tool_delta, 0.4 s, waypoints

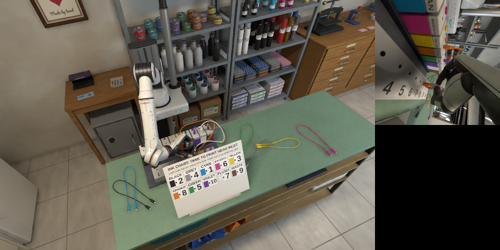R -20 993 728, 83 55 0, 1 -3 100, 0, tips 25 53 154, 26 79 156, 9 64 89, -14 60 79, -31 59 72. Base. Camera 1960, -5 73 69, 100 7 0

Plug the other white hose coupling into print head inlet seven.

R522499514500497501500t503522488i505479488m500500500r500500500l501500500 B500500500
